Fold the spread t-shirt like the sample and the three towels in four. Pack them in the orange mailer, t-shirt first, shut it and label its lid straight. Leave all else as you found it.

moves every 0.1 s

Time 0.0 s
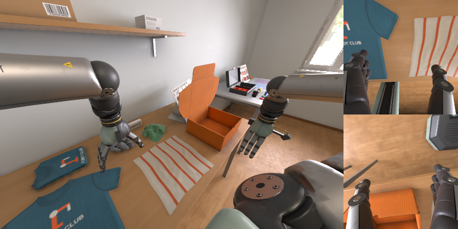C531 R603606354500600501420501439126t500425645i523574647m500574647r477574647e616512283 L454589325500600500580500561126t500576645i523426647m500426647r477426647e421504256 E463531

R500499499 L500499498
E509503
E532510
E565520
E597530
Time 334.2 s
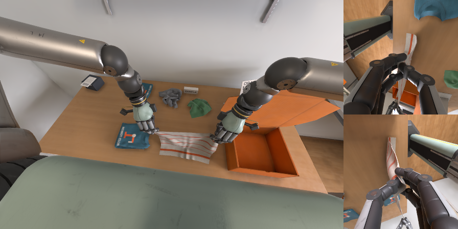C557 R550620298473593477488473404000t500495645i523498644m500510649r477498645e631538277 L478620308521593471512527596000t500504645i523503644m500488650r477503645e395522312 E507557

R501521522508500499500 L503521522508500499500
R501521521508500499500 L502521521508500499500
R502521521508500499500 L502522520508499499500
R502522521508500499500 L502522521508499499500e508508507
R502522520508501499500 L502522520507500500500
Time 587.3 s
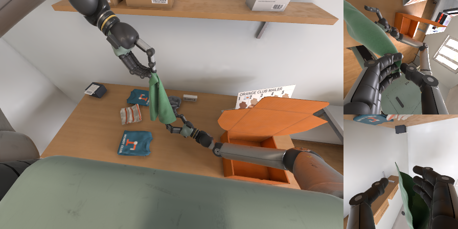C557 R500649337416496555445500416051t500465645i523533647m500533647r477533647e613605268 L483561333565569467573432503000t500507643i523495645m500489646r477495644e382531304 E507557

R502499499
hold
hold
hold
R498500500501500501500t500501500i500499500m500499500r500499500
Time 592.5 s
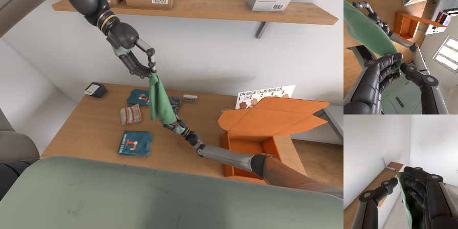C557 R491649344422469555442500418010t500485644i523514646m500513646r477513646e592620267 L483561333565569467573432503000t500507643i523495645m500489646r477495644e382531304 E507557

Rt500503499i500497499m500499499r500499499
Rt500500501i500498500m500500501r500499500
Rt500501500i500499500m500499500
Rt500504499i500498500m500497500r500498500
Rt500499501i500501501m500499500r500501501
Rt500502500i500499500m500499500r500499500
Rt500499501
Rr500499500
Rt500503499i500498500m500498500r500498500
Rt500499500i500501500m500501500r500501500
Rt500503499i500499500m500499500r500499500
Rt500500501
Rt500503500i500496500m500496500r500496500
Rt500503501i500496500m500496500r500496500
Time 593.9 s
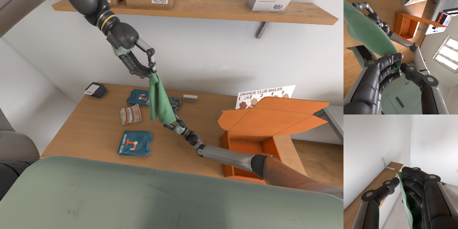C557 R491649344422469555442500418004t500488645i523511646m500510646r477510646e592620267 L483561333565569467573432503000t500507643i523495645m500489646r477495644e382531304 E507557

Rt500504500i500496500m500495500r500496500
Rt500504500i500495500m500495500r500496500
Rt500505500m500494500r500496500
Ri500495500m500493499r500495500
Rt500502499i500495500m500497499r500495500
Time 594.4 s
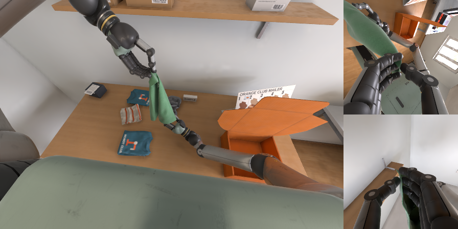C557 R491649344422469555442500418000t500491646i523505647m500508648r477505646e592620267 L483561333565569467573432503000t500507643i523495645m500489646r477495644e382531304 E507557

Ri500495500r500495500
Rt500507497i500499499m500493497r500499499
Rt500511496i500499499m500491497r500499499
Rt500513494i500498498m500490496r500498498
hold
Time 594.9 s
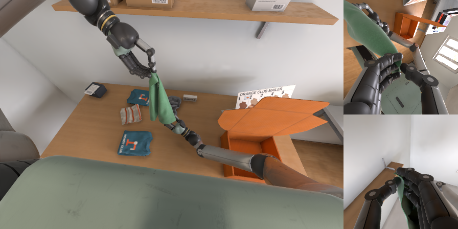C557 R491649344422469555442500418000t500492645i523500645m500509648r477500645e592620267 L483561333565569467573432503000t500507643i523495645m500489646r477495644e382531304 E507557

Rm500489496
R501498499
Rt500511495
R500498499
hold
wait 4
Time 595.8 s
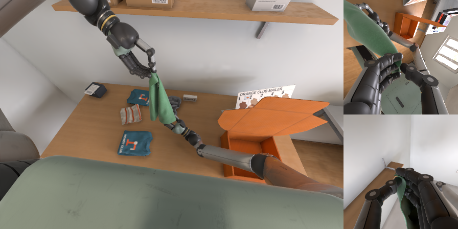C557 R491649344422469555442500418000t500494645i523499645m500510649r477499645e592620267 L483561333565569467573432503000t500507643i523495645m500489646r477495644e382531304 E507557

hold
hold
hold
hold
hold
hold
hold
hold
R501499498
hold
hold
R501499499
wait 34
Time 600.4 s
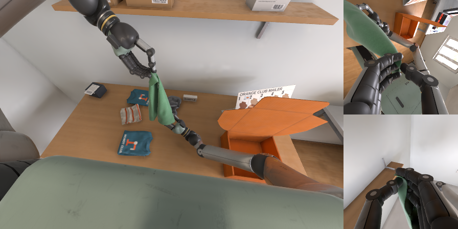C557 R491649344422469555442500418000t500496644i523499645m500510649r477499645e592620267 L483561333565569467573432503000t500507643i523495645m500489646r477495644e382531304 E507557

R505496498499499498500 L494501499499498500500
R509494496497498495500e521485509 L486504499498496499500
R514491495496497492500 L479506500496494499500
R516489494495497490500 L474508501495493500500
R518486493495496488500 L471511502494492500500
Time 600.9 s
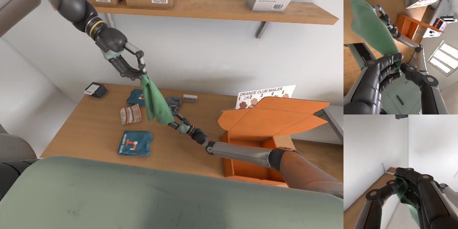C557 R497645342417484554445501416000t500496644i523499645m500510649r477499645e605611270 L473564334569566470572432515000t500507643i523495645m500489646r477495644e376534299 E507557

R519485492494495487500 L470513502494491499500
R519484493493496487500 L471514502494491499500
R518483493494496486500 L473516501493491499500
R516482492494495486500 L476516501493491500500
R515481493493495487500 L479517501493491500500
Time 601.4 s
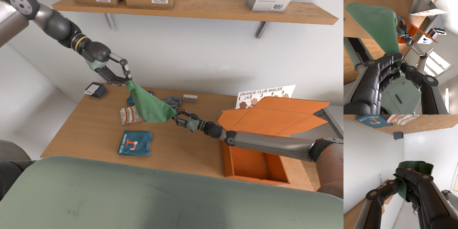C557 R506637339413509548452504412000t500496644i523499645m500510649r477499645e624590271 L459572336574561473567434533000t500507643i523495645m500489646r477495644e368541288 E507557

R515481493494496486500 L482518500493491499500
R514480493496496486500 L484520500493492499500
R514478492496496485500 L484521500494492499500
R514477492496496485500 L484522501494492499500
R513476492496496486500e509463502 L485524500493492498500
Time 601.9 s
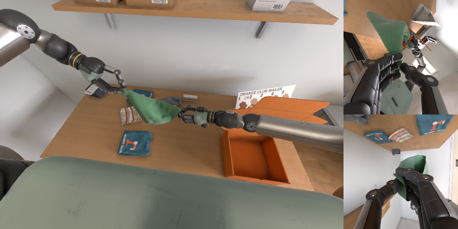C557 R514625335417539540460507409000t500496644i523499645m500510649r477499645e634570270 L449584337580556478558438554000t500507643i523495645m500489646r477495644e363546280 E507557

R512476492496496486500e506466503 L487526500493492498500
R510476493496497485500e503469505 L488527500493492499500
R509476493496497485500e499468509 L489526499493492499500
R507476493496496485500e496467513 L492527499493491499500
R505477494496496485500e492470517 L495527499493492499500
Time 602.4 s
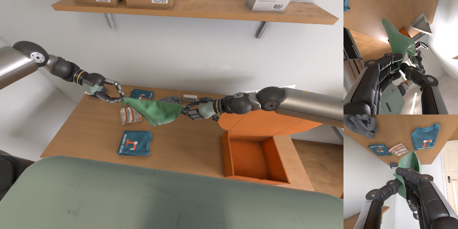C557 R519613331429563531468511406000t500496644i523499645m500510649r477499645e635552272 L443600338585551484546446570000t500507643i523495645m500489646r477495644e361549274 E507557

R502478495496497485500 L497527498493492498500
R500478495497497485500 L500528499493492498500
R499479495498497484500 L503530498492493499500
R499479496498497484500 L506530498492493499500
R498479496498497484500 L508531497492492498500
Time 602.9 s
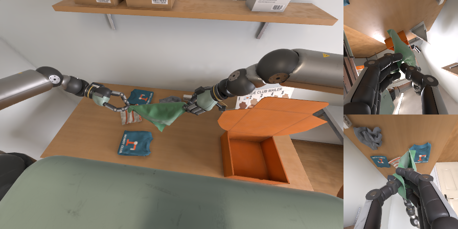C557 R520603329449582525476514404000t500496644i523499645m500510649r477499645e627536283 L444617338588546488534456583000t500507643i523495645m500489646r477495644e361553273 E507557

R498480495499497485500 L510530497492492498500
R498481494499497485500e470464517 L512530497492493498500
R499482495499497485500 L514530496492493498500
R499483496498498484500 L515528496492493499500e504509509
R499484496498498484500 L517526496492493499500
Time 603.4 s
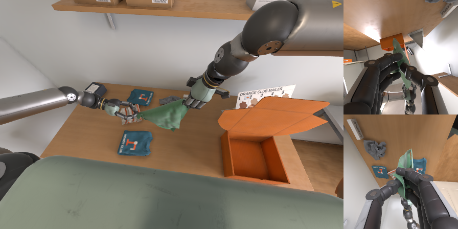C557 R519592327473594520486517403000t500496644i523499645m500510649r477499645e610516292 L451633337591541493521469593000t500507643i523495645m500489646r477495644e362558276 E507557

R497486496499500485500 L521524497492494499500
R496488496500502486500e458467506 L525524495492495499500
R495490497501502487500e457463500 L528520495492496499500
R495492497501502488500e458467498 L528517495493497499500
R496494497500502490500e465476497 L524512495494498499500
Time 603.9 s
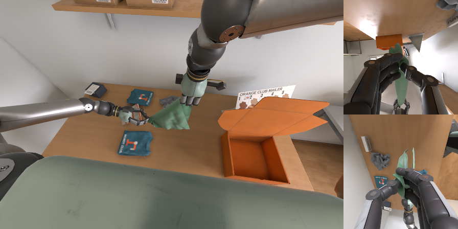C557 R516587326498598521488520403000t500496644i523499645m500510649r477499645e589499294 L465644335592537493514483598000t500507643i523495645m500489646r477495644e367566283 E507557

R498496498500502493500e474484497 L518508496496498500500
Re487492498 L510503498
R502499498500500499500 L504500499
R502499498 L502499499500500500500t500498499i500499500m500505499r500499501
Lt500503501i500496501m500502500r500496502
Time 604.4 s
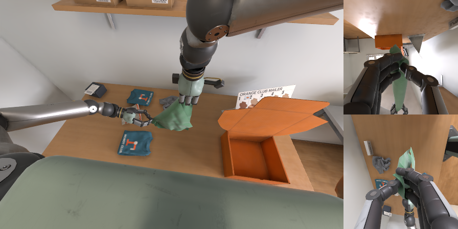C557 R516587326503598521487521403000t500496644i523499645m500510649r477499645e582494293 L469646334593537494512486598000t500507643i523495645m500489647r477495644e368568285 E507557

L500499499t500508502i500492502m500497500r500492502
Lt500509502i500492502r500492502
Lm500496500r500494501
L500499498t500504501
Li500499500m500499500r500499500
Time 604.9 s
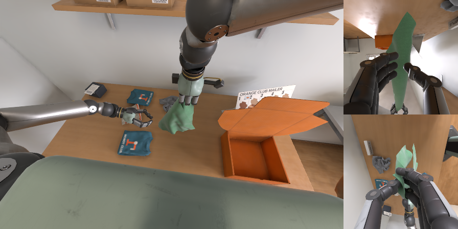C557 R516587326503598521488521403000t500496644i523499645m500510649r477499645e582494293 L468646334593537494512486598012t500515645i523486647m500486647r477486647e368568284 E507557

Lt500502500i500498500m500499500r500499500
Lt500503500i500497500m500497500r500497500
hold
Lm500498500
L500499499
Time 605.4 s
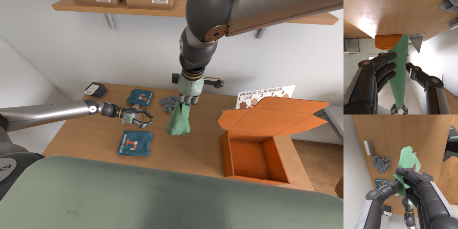C557 R516587326503598520488521403000t500496644i523499645m500510649r477499645e582494293 L468646334593537494512486598017t500518645i523484647m500483647r477484647e368568284 E507557

Lt500503500i500497500m500497500r500497500
L499499499t500501500i500499500m500499500r500499500
L498499499t500504500i500495500m500496500r500496500
L496498498t500501500i500499500m500499500r500499500
L495498498t500504500i500496500m500496500r500496500
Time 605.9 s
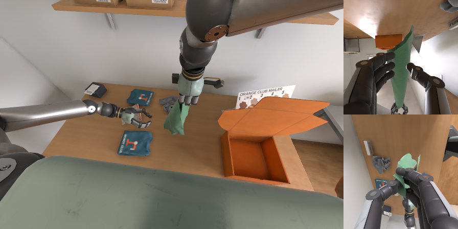C557 R516587326503598520488521403000t500496644i523499645m500510649r477499645e582494293 L467646334593537494512486598023t500521645i523480647m500481647r477481647e368568284 E507557

L493498497t500501500i500499500m500499500r500499500
L492499497t500504500i500496500m500496500r500496500
L490498496t500501500i500499500m500499500r500499500
L486498494t500504500i500496500m500496500r500496500
L482498493t500501500i500499500m500499500r500499500
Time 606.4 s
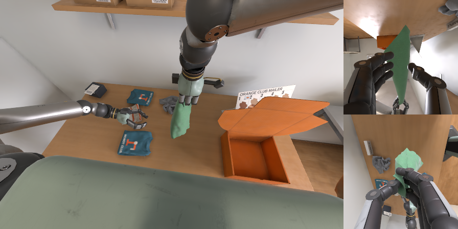C557 R516587326503598520488521403000t500496644i523499645m500510649r477499645e582494293 L460645333593537494512486598030t500524645i523477647m500477647r477477647e366566281 E507557

L480498491t500504500i500496500m500496500r500496500
L479498490t500501500i500500499m500499500r500499500
L483498492t500504500i500496500m500496500r500496500
L488498494t500507500i500494500m500494500r500494500
L494499496t500508500i500492500m500492500r500492500
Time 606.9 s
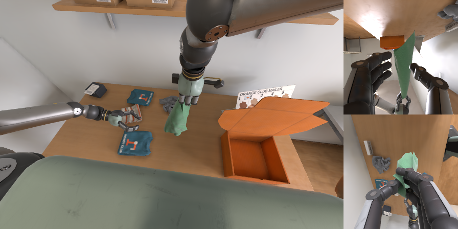C557 R516587326503598521488521403000t500496644i523499645m500510649r477499645e582494293 L451645329593537494512486598037t500528645i523473647m500473647r477473647e363563275 E507557

L499499498
Li500496500
hold
hold
hold
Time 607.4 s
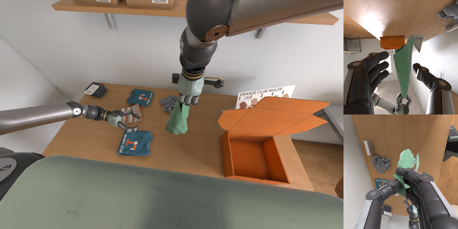C557 R516587326503598520488521403000t500496644i523499645m500510649r477499645e582494293 L450645329593537494512486598049t500534645i523467647m500467647r477467647e363562275 E507557

hold
hold
hold
hold
hold
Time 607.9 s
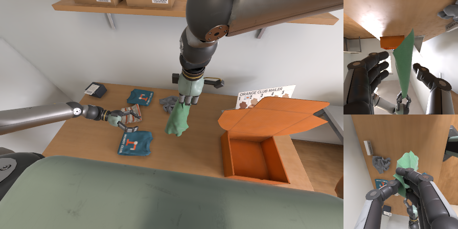C557 R516587326503598521488521403000t500496644i523499645m500510649r477499645e582494293 L450645329593537494512486598049t500534645i523467647m500467647r477467647e363562275 E507557

L501499499
hold
hold
hold
hold
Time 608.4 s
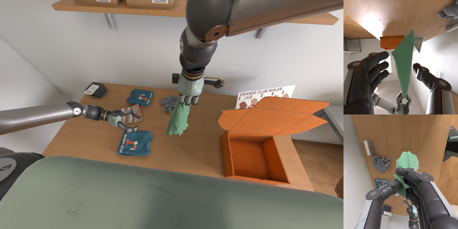C557 R516587326503598521488521403000t500496644i523499645m500510649r477499645e582494293 L450645329593537494512486598049t500534645i523467647m500467647r477467647e363562275 E507557

hold
hold
hold
hold
hold
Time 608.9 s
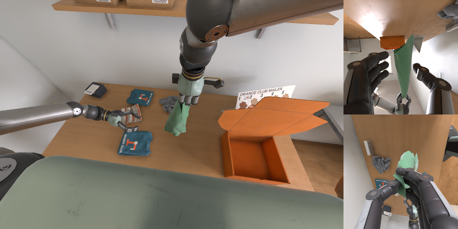C557 R516587326503598521488521403000t500496644i523499645m500510649r477499645e582494293 L450645329593537494512486598049t500534645i523467647m500467647r477467647e363562275 E507557

hold
hold
hold
hold
hold
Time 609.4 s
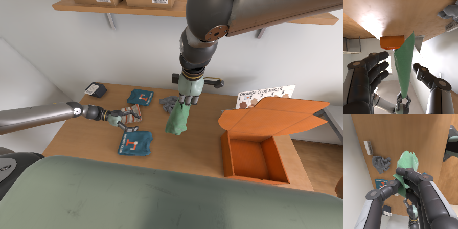C557 R516587326503598521488521403000t500496644i523499645m500510649r477499645e582494293 L450645329593537494512486598049t500534645i523467647m500467647r477467647e363562275 E507557

hold
hold
hold
hold
hold
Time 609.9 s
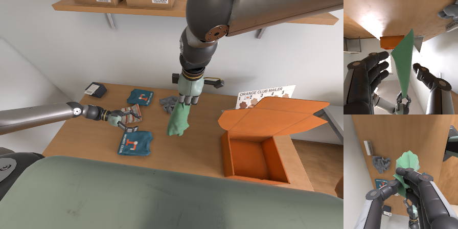C557 R516587326503598521488521403000t500496644i523499645m500510649r477499645e582494293 L450645329593537494512486598049t500534645i523467647m500467647r477467647e363562275 E507557

hold
hold
hold
hold
hold
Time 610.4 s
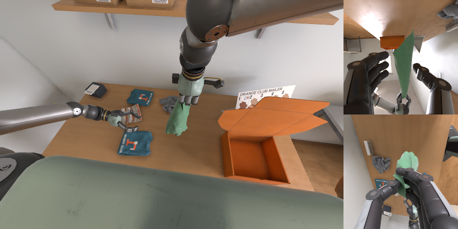C557 R516587326503598521488521403000t500496644i523499645m500510649r477499645e582494293 L450645329593537494512486598049t500534645i523467647m500467647r477467647e363562275 E507557

hold
hold
hold
hold
hold
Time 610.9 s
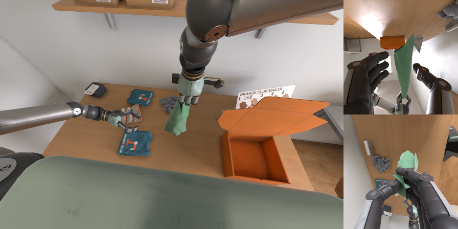C557 R516587326503598521488521403000t500496644i523499645m500510649r477499645e582494293 L450645329593537494512486598049t500534645i523467647m500467647r477467647e363562275 E507557

hold
hold
hold
hold
hold
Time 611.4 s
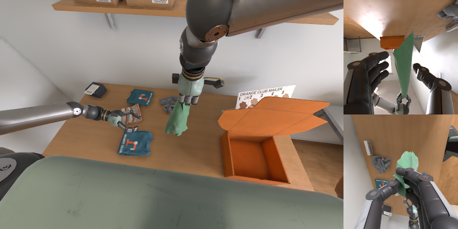C557 R516587326503598521488521403000t500496644i523499645m500510649r477499645e582494293 L450645329593537494512486598049t500534645i523467647m500467647r477467647e363562275 E507557

hold
hold
hold
hold
hold
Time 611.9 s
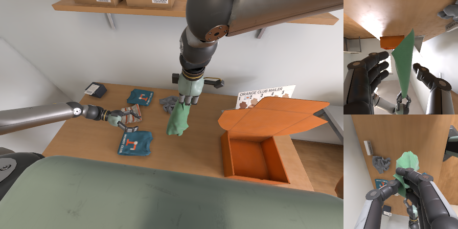C557 R516587326503598521488521403000t500496644i523499645m500510649r477499645e582494293 L450645329593537494512486598049t500534645i523467647m500467647r477467647e363562275 E507557

hold
hold
hold
hold
hold
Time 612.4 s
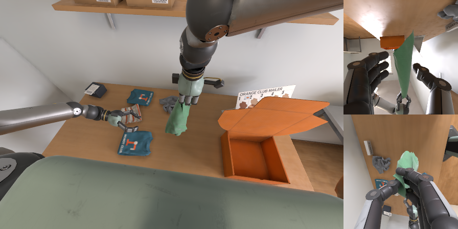C557 R516587326503598521488521403000t500496644i523499645m500510649r477499645e582494293 L450645329593537494512486598049t500534645i523467647m500467647r477467647e363562275 E507557

hold
hold
hold
hold
hold
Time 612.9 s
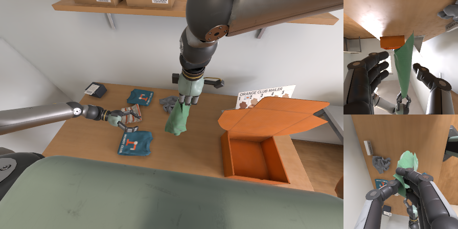C557 R516587326503598521488521403000t500496644i523499645m500510649r477499645e582494293 L450645329593537494512486598049t500534645i523467647m500467647r477467647e363562275 E507557

hold
hold
hold
hold
hold
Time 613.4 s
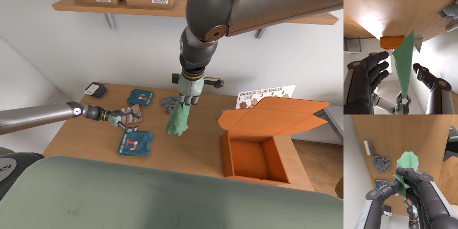C557 R516587326503598521488521403000t500496644i523499645m500510649r477499645e582494293 L450645329593537494512486598049t500534645i523467647m500467647r477467647e363562275 E507557

hold
hold
hold
hold
hold
